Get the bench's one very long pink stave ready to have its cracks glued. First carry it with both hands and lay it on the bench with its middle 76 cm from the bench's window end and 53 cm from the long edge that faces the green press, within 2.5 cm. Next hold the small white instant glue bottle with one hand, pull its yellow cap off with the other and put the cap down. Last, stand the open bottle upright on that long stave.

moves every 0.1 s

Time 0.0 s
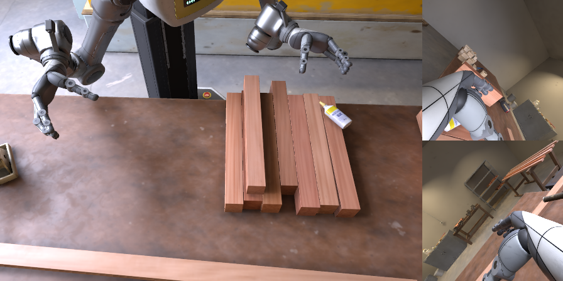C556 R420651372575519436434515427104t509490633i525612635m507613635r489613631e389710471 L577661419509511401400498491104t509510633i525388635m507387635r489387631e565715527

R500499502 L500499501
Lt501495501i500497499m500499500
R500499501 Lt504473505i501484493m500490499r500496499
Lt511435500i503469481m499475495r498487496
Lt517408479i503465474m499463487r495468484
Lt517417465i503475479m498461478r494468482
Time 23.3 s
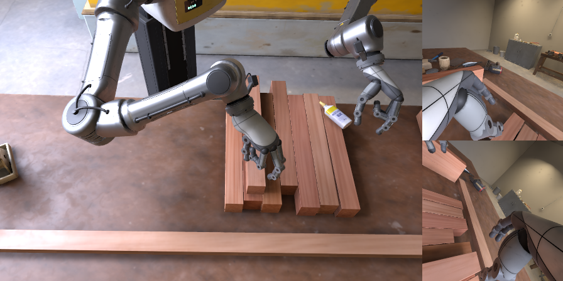C556 R532679355500596473570481432066t512510634i526592636m507593635r489544571e430657372 L602671380467571439414503550023t514478634i517425636m506453580r489456572e620643510

R528497532496482503500e522503498 L513490543501496501500t501483496i502520494m500500497r500500497
R528498532496482502500e523505500 L513490543500495501500t500499500i499499500m500500501r500501500
R527500532496482502500e523504500 L513490543500495501500t499500500i499495501m500500501r500500501
R527501532496482503500e523500499 L513490543501496501500t499505502i499489503
R527501532496481503500e523489497 L512490543501496501500
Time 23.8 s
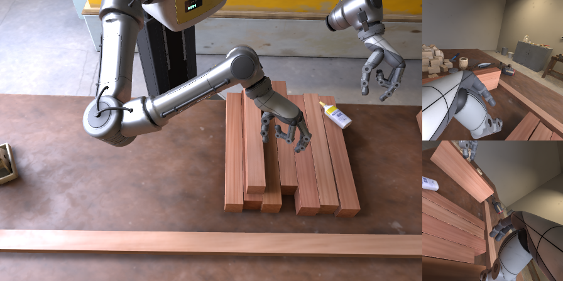C556 R547679372504594466590481461069t512508634i525593636m507593635r489544571e442658371 L609666402471571436410502543016t515473634i517428635m507453580r489457572e625639531

R527501531495481502500e521484496 L513490543500495501500
R526503531496482502500e521482496 L512490542500496500500
R526504532496482503500e524477496 L512490541500496500500
R527505531496482503500e526474497 L511491538501496501500
R527506531496482502500e527474499 L510492535501496501500
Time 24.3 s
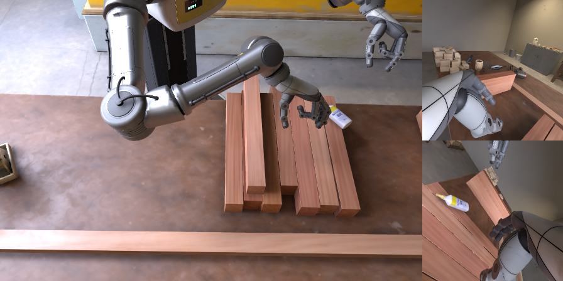C556 R563681388511591460599485495069t512508634i525593636m507593635r489544571e455646369 L616662424476571433406501535017t515473634i517426636m507453580r489456572e626633552

R526506530497482502500e526474500 L508492530500497501500
R526508530497481503500e530474503 L507493525500498500500
R526508530496481503500e532473505 L505495520500498500500
R526509530496482502500e533473507 L504496516500498500500
R525509529497482502500 L502497511
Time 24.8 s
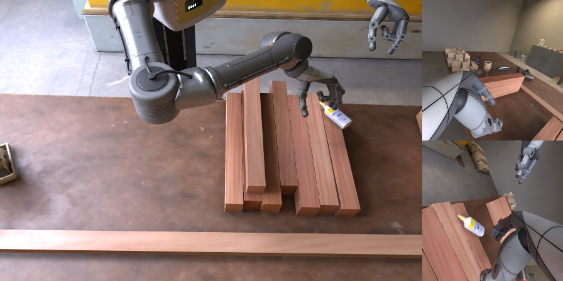C556 R578686405520588458595492529069t512508634i525593636m507593635r489544571e472632370 L620659436479570432405501530017t515473634i517426636m507453580r489456572e624628566

R525508529497483502500e534473512 Le499498503
R522508526497484502500e536464515
R520506523497486502500e534458518
R516505519498488502500e532457521
R513504515498491501500e529459523
